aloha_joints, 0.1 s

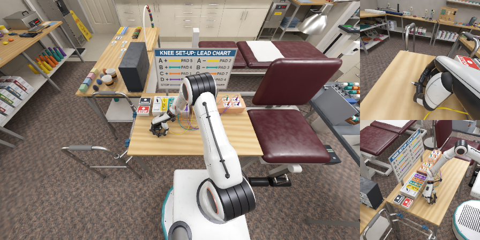R joints -17 56 94 43 63 -119, 483 316 -2, -44 8 -90, 17 99 0, 0, tips 26 52 154, 26 79 156, 9 62 94, -14 58 85, -30 57 76. Torso joints 562. Base. Head 0 54. Camera 15 157 858, 58 0 -81, 0 -100 0
[-0.294, 0.973, 1.644, 0.757, 1.093, -2.079, 0.00, 0.026, 0.052, 0.154, 0.026, 0.079, 0.156, 0.009, 0.062, 0.094, -0.014, 0.058, 0.085, -0.030, 0.057, 0.076, 0.562, 0.000, 0.000, 0.000, 0.001, 0.951]

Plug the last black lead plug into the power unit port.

[-0.300, 0.908, 1.687, 0.757, 1.079, -2.081, 0.00, 0.027, 0.068, 0.146, 0.029, 0.064, 0.148, 0.009, 0.063, 0.091, -0.015, 0.059, 0.082, -0.030, 0.058, 0.074, 0.562, 0.000, 0.000, 0.000, 0.000, 0.951]
